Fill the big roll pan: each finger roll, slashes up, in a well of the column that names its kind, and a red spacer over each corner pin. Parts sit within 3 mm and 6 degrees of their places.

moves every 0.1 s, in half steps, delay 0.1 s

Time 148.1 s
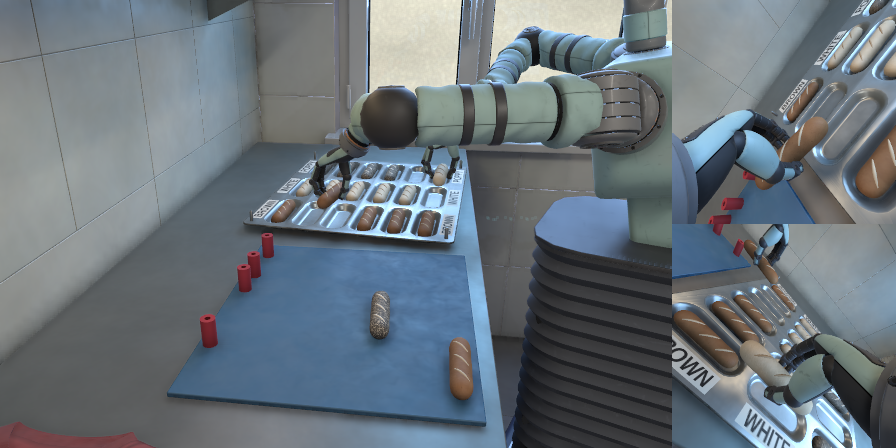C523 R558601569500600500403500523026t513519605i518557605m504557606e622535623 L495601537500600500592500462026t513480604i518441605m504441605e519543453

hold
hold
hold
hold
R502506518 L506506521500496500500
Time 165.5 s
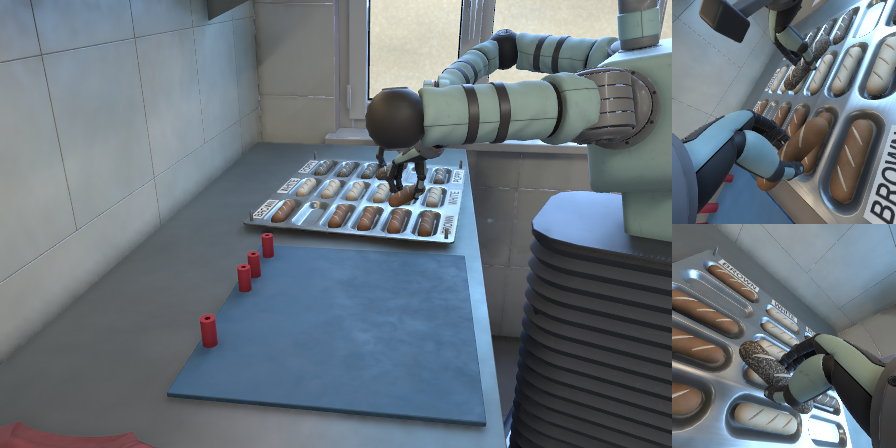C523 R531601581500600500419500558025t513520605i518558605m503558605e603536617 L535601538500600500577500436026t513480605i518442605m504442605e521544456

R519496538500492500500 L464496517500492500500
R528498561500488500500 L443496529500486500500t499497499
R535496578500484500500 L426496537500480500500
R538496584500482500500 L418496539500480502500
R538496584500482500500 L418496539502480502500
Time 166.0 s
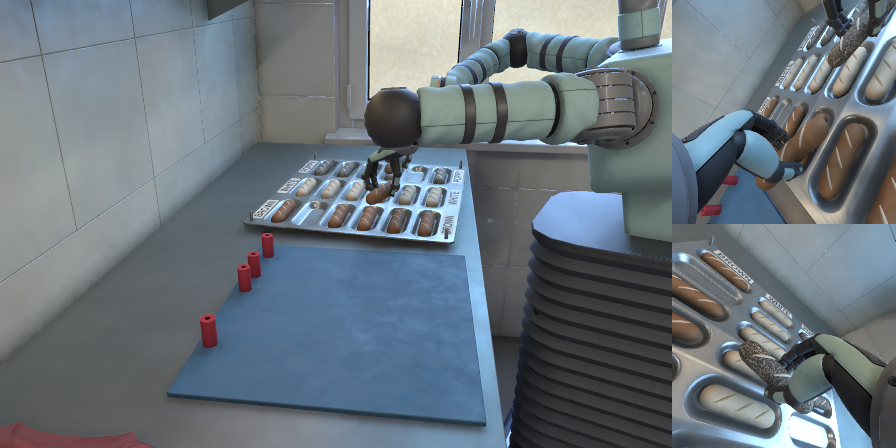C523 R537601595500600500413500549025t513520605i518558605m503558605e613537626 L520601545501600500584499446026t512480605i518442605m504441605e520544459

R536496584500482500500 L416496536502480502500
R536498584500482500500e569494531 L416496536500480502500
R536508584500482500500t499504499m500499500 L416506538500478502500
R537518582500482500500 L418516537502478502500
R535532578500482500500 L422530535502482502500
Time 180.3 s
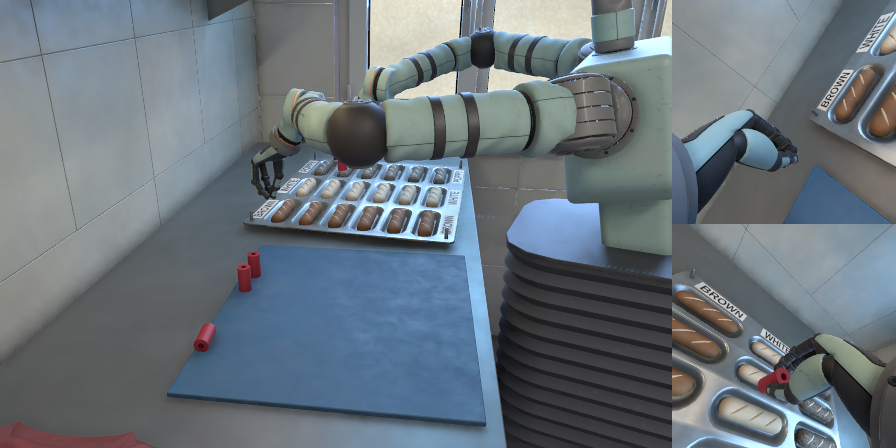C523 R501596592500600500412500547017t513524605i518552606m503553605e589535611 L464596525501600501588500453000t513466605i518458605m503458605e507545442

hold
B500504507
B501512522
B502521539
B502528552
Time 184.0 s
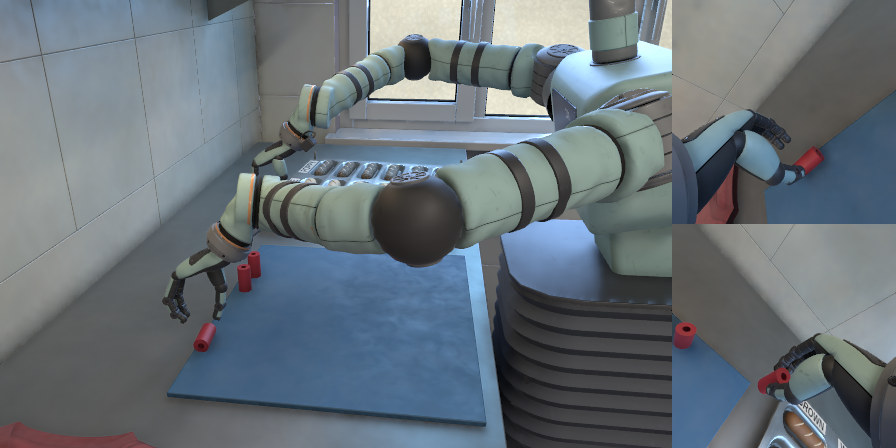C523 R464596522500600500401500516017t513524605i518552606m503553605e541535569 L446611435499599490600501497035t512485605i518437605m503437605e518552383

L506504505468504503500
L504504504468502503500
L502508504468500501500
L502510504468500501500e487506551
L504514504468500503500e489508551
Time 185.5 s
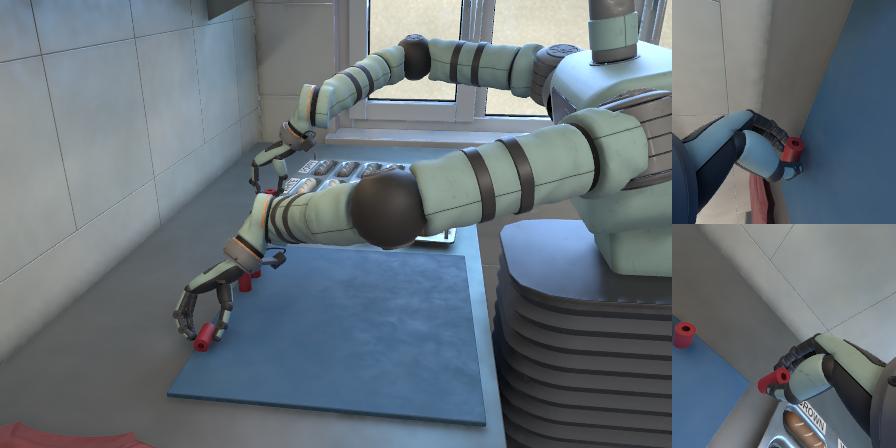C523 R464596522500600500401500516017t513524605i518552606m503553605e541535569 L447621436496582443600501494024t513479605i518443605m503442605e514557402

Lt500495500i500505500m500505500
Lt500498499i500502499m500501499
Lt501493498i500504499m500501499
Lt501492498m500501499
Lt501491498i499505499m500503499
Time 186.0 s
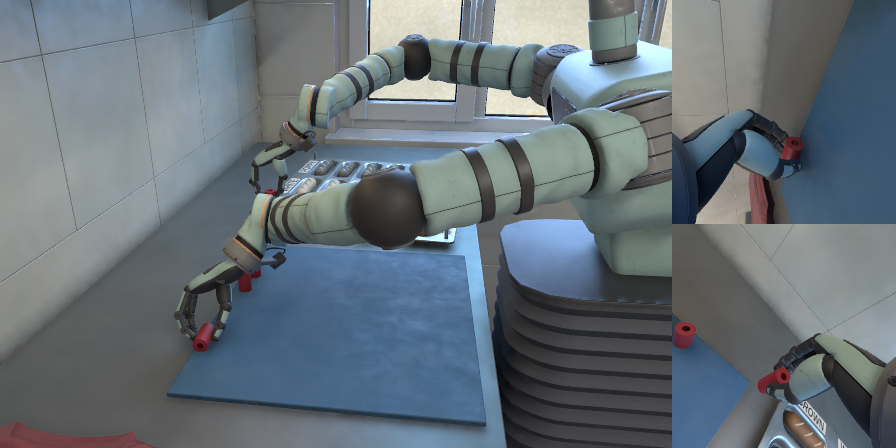C523 R464596522500600500401500516017t513524605i518552606m503553605e541535569 L446621436496582443600501494018t513476605i518446606m503445605e514557402

L502492498t501492498
L502488498502500500500
L504480498508500499500
L504476498514500499500
L504478496524500498500
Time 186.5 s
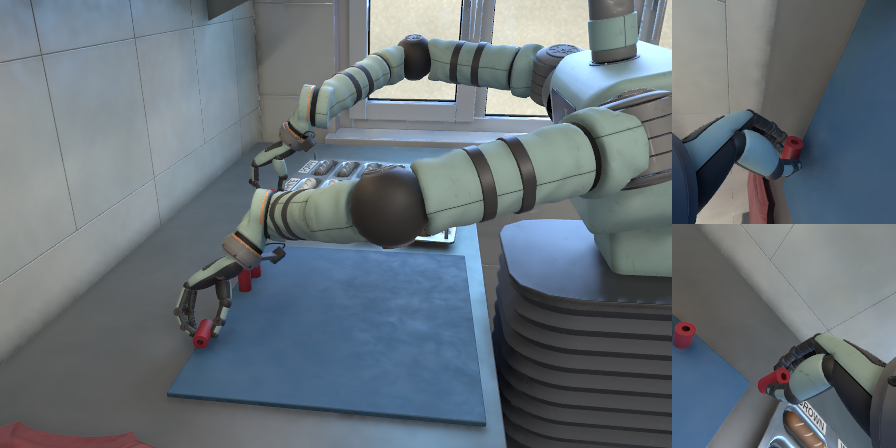C523 R464596522500600500401500516017t513524605i518552606m503553605e541535569 L447618436496584446600500493018t513476605i517446606m503446605e514556401

L506482497532500497500
L507484495534500497500
L507486495534500499500
L507488495536500499500
L507488495536500497500
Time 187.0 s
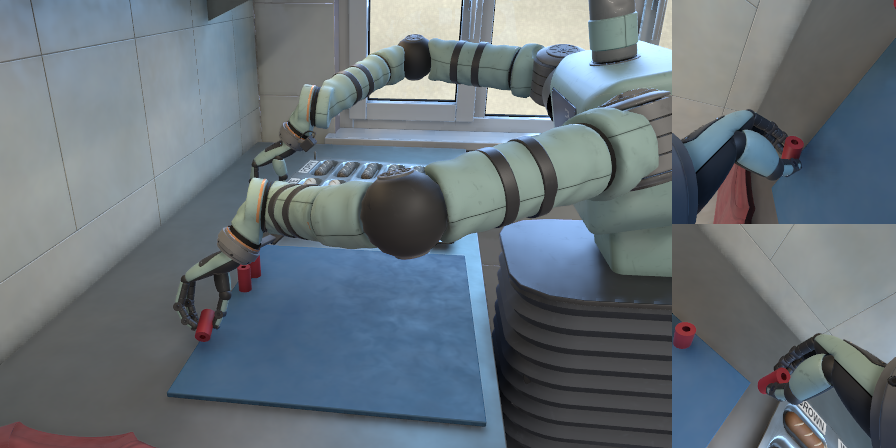C523 R464596522500600500401500516017t513524605i518552606m503553605e541535569 L448615435497596474600501494018t513476605i517446606m503446605e516553389

L505488494534500497500
L505490494534500497500e515498467
L507492495536500497500t500493498
Rt502505499 L507492495536500497500
L507494495534500497500
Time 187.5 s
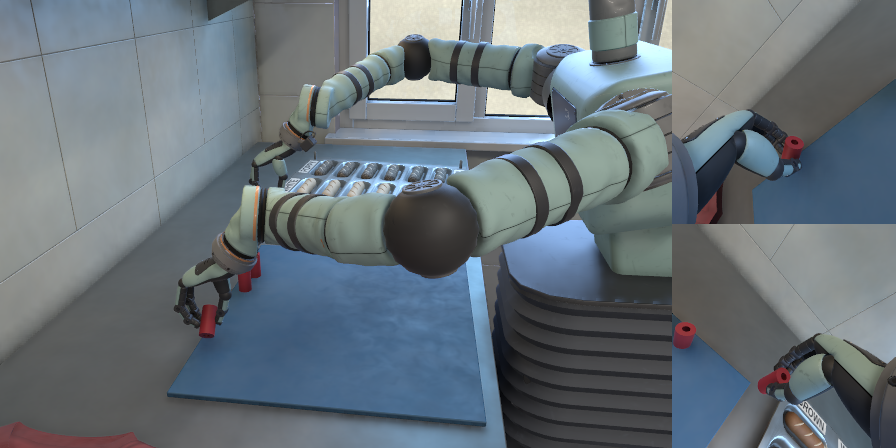C523 R464596522500600500401500516017t513524605i518552606m503553605e541535569 L449613435500600507600500494018t513476605i517446606m503446605e522553377

L507496495534500497500
L507498495536500497500
L505498494534500499500
L504498496534500499500
L506500497536498497500
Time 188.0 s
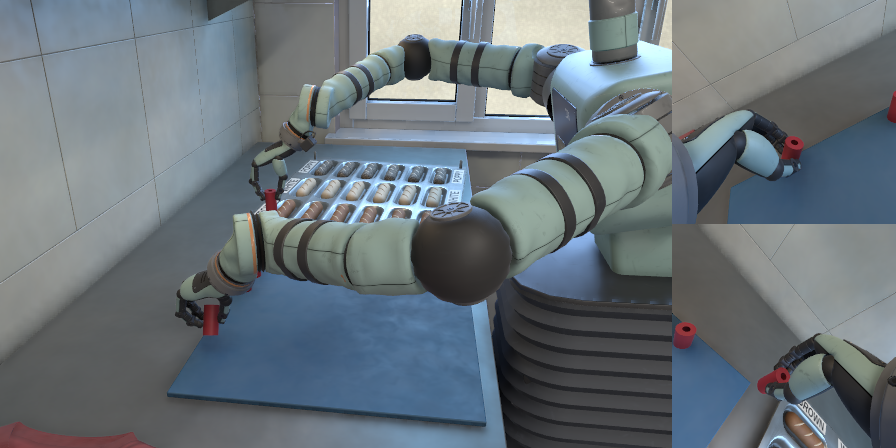C523 R464596522500600500401500516017t514524605i518552606m503553605e541535569 L450613435502592539600500493018t512476604i517446606m503446605e527556369

L508502497536500497500
Rt499505499 L506504497534500497500
L506504497534500497500
L506504499534500499500
L506506499532500499500
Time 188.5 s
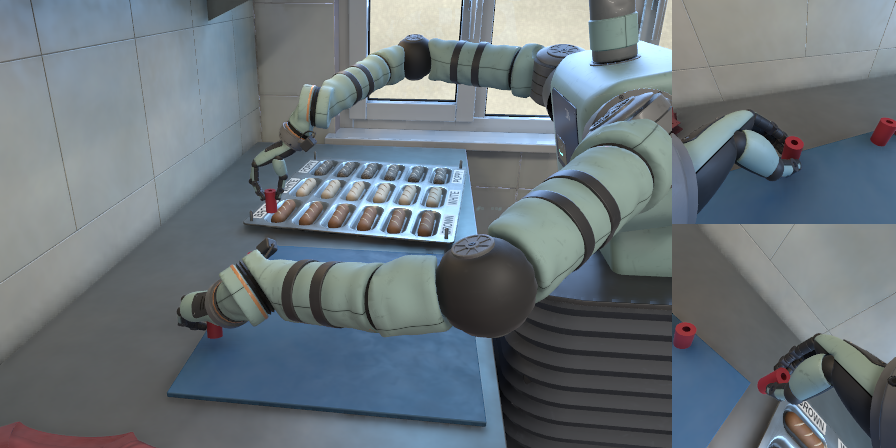C523 R464596522500600500401500516017t513524605i518552606m503553605e541535569 L451614434505574568600499494018t512476604i517446606m503446605e532562365

L506506497530500499500
L504504498522500500500
L504502500514498499500
hold
L504496502502500500500
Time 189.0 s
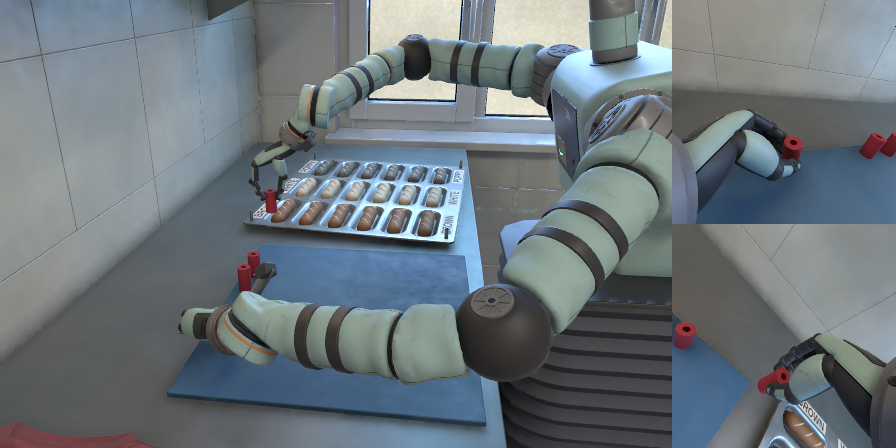C523 R464596522500600500401500516017t513524605i518552606m503553605e541535569 L451616434505558582600499494017t512476604i517446606m503446605e538575366

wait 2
L502496500
hold
L502498502t499494499m500502500
L502502502t499495499i500504499m500501500
L502502502
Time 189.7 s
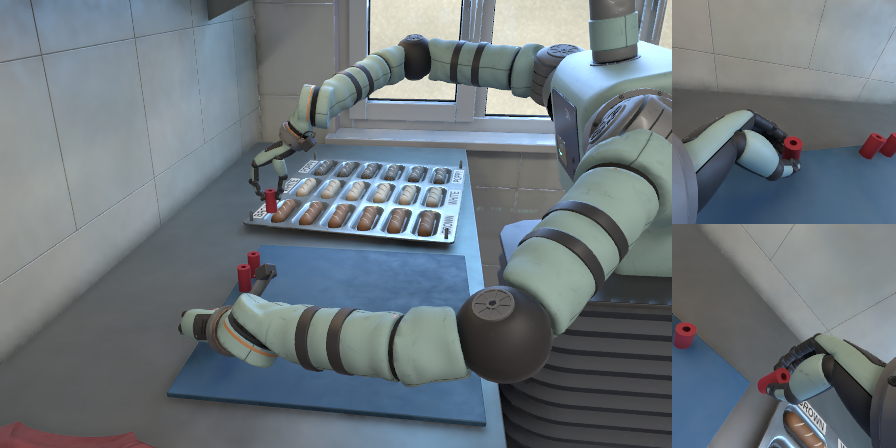C523 R464596522500600500401500516017t513524605i518552606m503553605e541535569 L451616434505557582600499494018t512476605i517446606m503446605e538576366

L502502502t501496499i500503499
L504502500t501498500i500502500m500501500
L504500500t501500500i499500500m500501500
Lt500501500i500499500m500499500
L502498502t500501500i500498500m500498500
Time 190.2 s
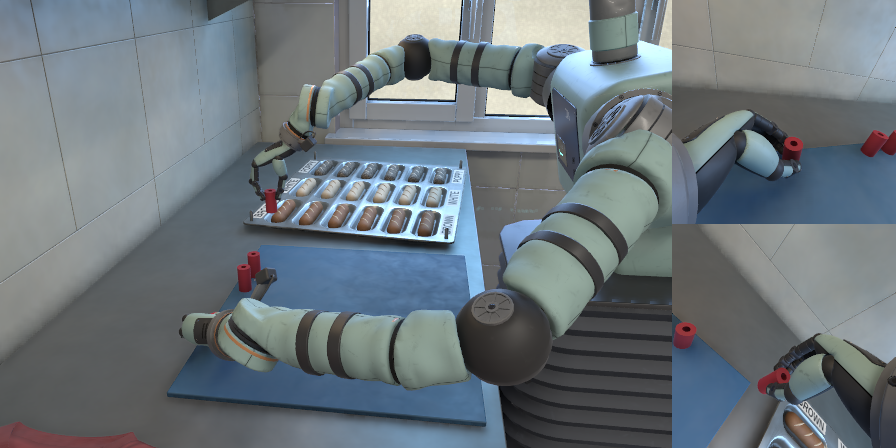C523 R464596522500600500401500516017t513524605i518552606m503553605e541535569 L451618434505557582600499494019t512477605i517446606m503445606e538577367

Lt500502500i500498500m500497500
Lt500503500i500497500m500497500
L502490502492500501500t500508500i500492500m500492500
L504480504478500502500t501508500i500491500m500491500
L504472504468500503500e465412489
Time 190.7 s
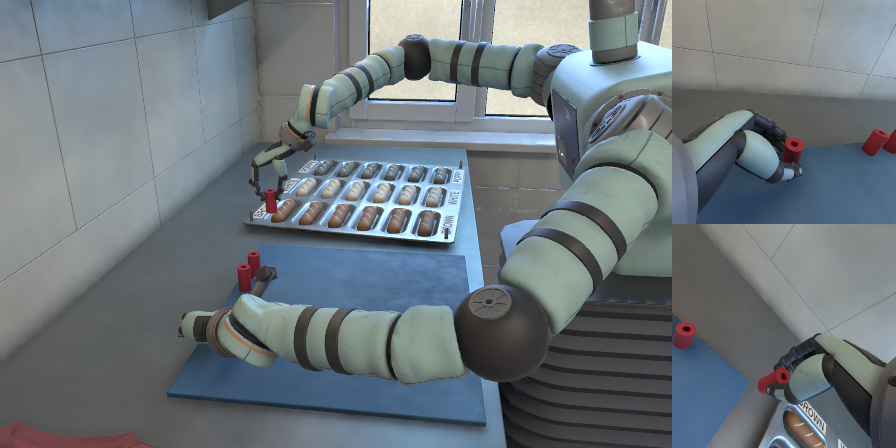C523 R464596522500600500401500516017t513524605i518552606m503553605e541535569 L451617435505561579600500494031t511483605i517439606m503439606e537575367

L504464504464502503500e462402496
L504458504464500501500e469414505
L504458504464500501500e475434510
L504464504464500501500
L503472506464500501500
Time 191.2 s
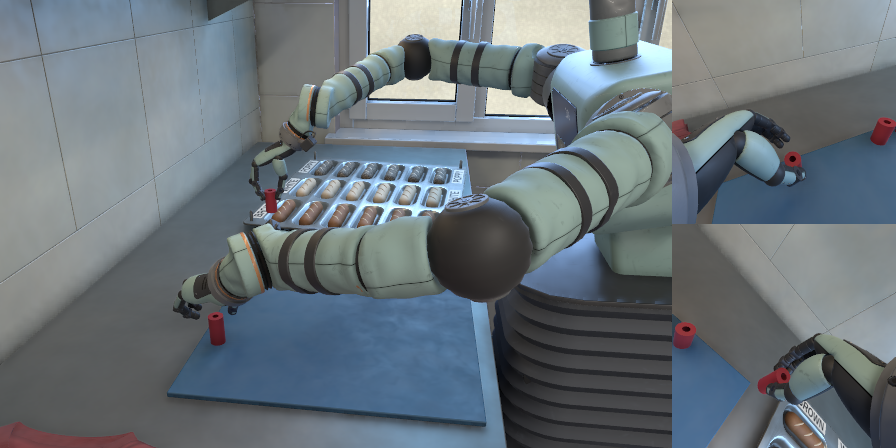C523 R464596522500600500401500516017t513524605i518552606m503553605e541535569 L451609435504584554600500494040t512487605i517434606m503434606e530552365

L501476506464500503500
L503484506464500503500
L503492506464500503500
L503496506464500503500
L503500506464500501500
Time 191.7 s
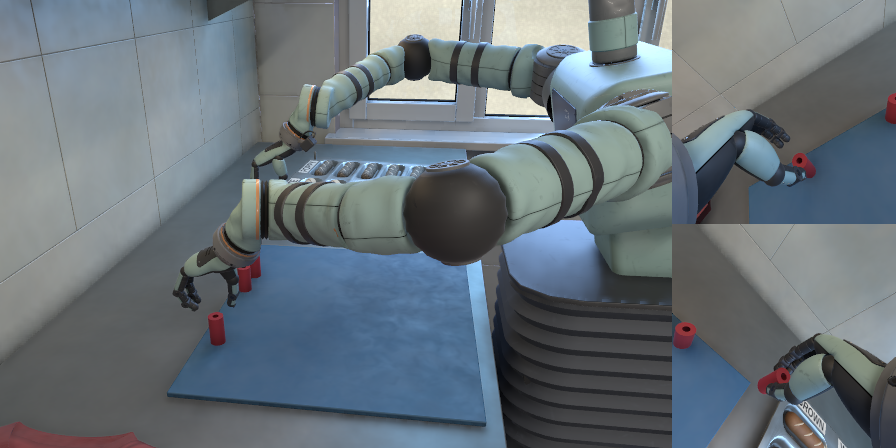C523 R464596522500600500401500516017t513524605i518552606m503553605e541535569 L451606435501597523600500494040t512487605i517434606m503434606e525546370

L503504506464500501500
L502502504472500501500
L502498502
hold
hold
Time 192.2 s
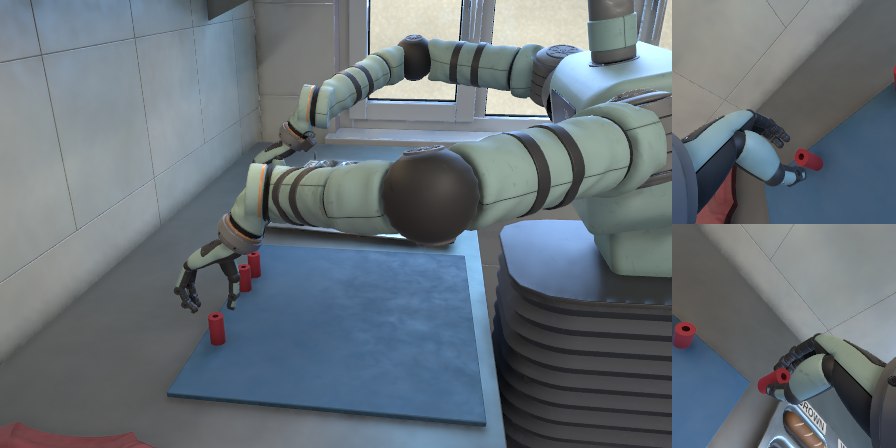C523 R464596522500600500401500516017t513524605i518552606m503553605e541535569 L451607435501600500600499495040t512487605i517434606m503434606e521544377

hold
L500502504500512500500t500499500i501501500m500502500
L497506508500522502500
L497512506500516502500
L500518502500508500500
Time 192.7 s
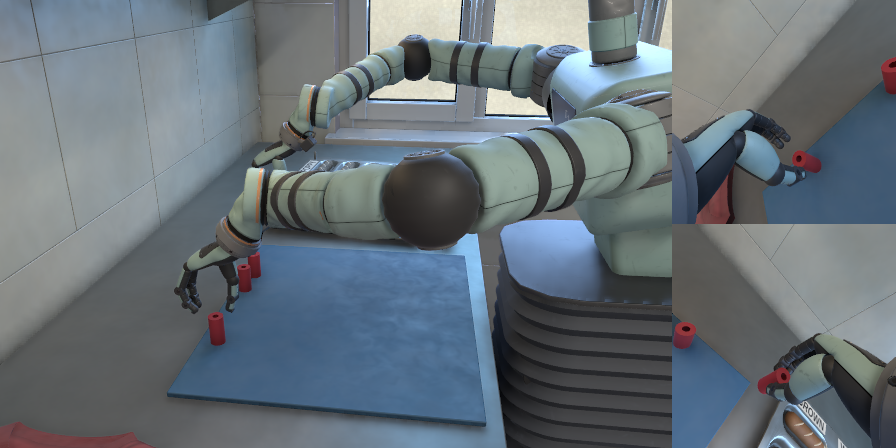C523 R464596522500600500401500516017t513524605i518552606m503553605e541535569 L451608436500600500599500485039t512486605i518435606m503435606e521545376

L502522500
L504522500
L504516500
L502508500t500497500i500505500m500504500
L502502500t500495500i500507500m500506500
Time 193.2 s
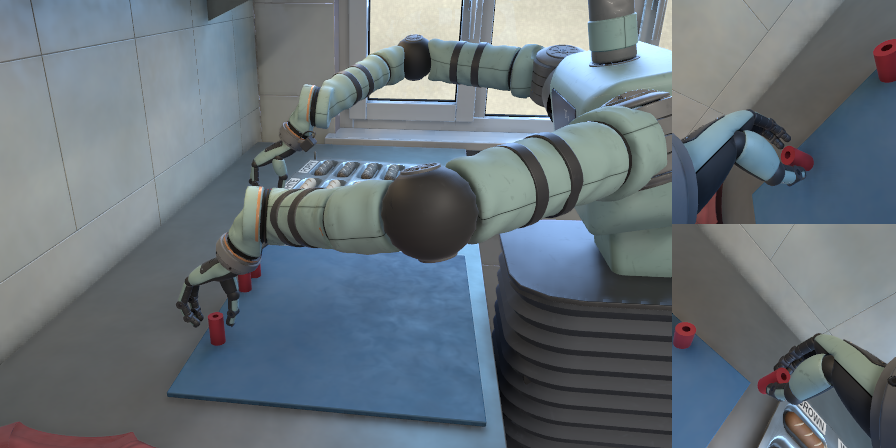C523 R464596522500600500401500516017t513524605i518552606m503553605e541535569 L451614436500600500598500483038t512486605i518435606m503436606e521548377

Lt500494500i500507500m500506500
Lt500495499i500508499m500506499
Lt500495499i500508499m500506499
L502498500t500495500i500507500m500506500
Li500505500m500505500
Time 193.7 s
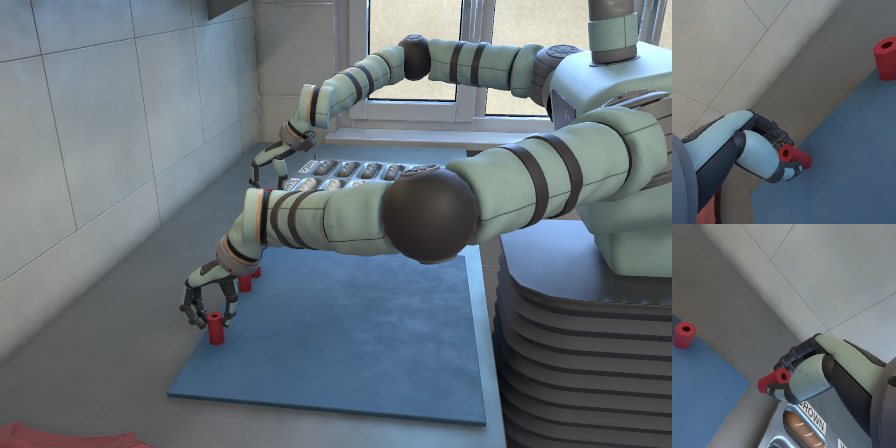C523 R464596522500600500401500516017t513524605i518552606m503553605e541535569 L451615436500600500599500483020t513479604i518447605m503445605e521549377

Lt500502500i499499500m500505500
Lm500505500
Lt501497499i499504499m501500500
L502496500t501493499i500506499
L502490500i500505499e495492508
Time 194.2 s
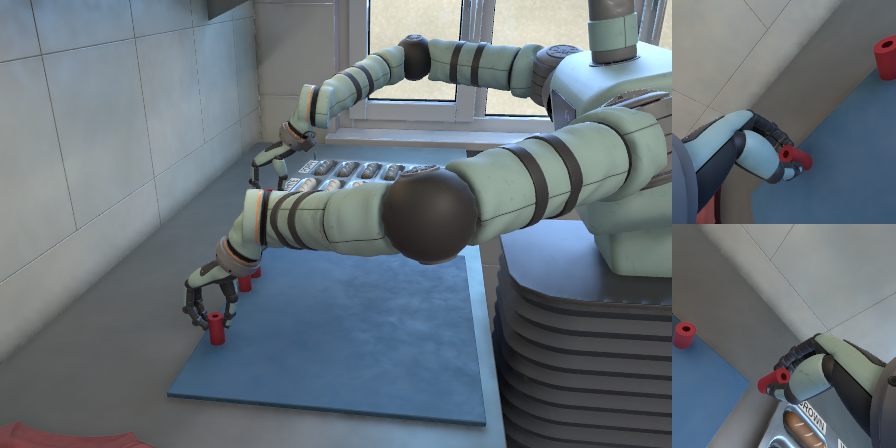C523 R464596522500600500401500516017t513524605i518552606m503553605e541535569 L451615436500600500599500483018t513479604i517448606m503450606e521549377

L504482500m500501499
L504464502
L502448500
L502438500
L504434502
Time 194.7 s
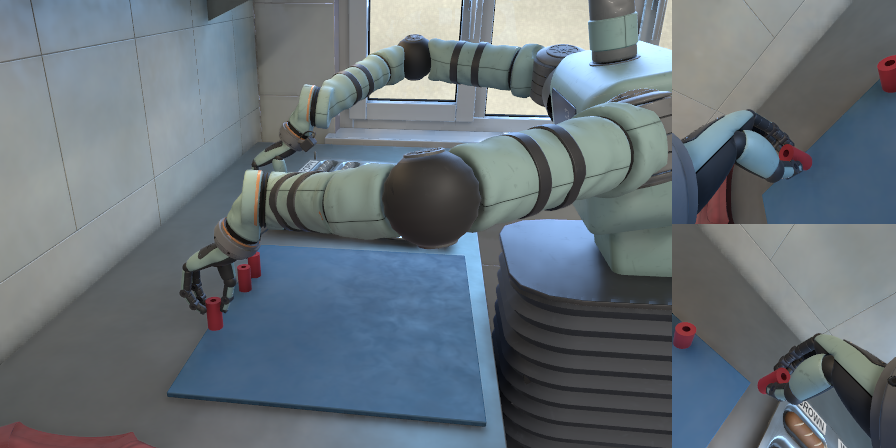C523 R464596522500600500401500516017t513524605i518552606m503553605e541535569 L451607436500600500599500483017t513478605i518448606m504449605e521545376

L502442502
L502456500
L502474500
hold
hold
